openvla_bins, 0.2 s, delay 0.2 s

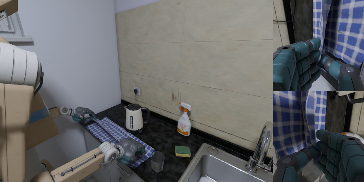R 3 369 811, 51 33 80, 38 -91 13, 0, tips 0 -11 179, 43 5 183, 14 5 183, -14 5 183, -43 5 183. L -412 238 1202, 58 34 74, -38 92 -12, 0, tips 0 12 180, 43 -5 184, 14 -5 184, -14 -5 184, -43 -5 184. Camera 1515, -3 -94 -34

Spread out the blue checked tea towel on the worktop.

123 140 128 135 130 122 0 128 128 128 128 128 128 128 128 128 128 128 128 128 128 128 124 141 128 134 130 123 0 128 128 128 128 128 128 128 128 128 128 128 128 128 128 128
